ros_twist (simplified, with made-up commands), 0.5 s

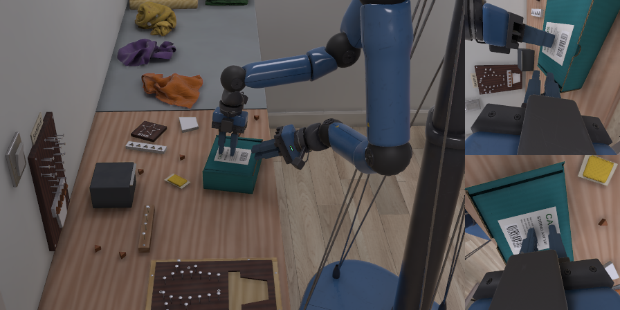R 482 56 80, 5 14 -99, 99 10 7, 24. L 376 95 121, 91 9 -41, -41 -4 -91, 12. Base. Camera -51 1534 1173, 27 -77 -58, -95 -32 -1

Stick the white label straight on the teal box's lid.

right_twist: {linear: {x: -0.060, y: -0.005, z: -0.010}, angular: {x: 0.00, y: 0.00, z: 0.00}}
right_gripper: {position: 0.024}
left_twist: {linear: {x: -0.032, y: 0.089, z: 0.052}, angular: {x: 0.00, y: 0.00, z: 0.00}}
left_gripper: {position: 0.012}
cmd_vel: {linear: {x: 0.000, y: 0.000}, angular: {z: 0.000}}
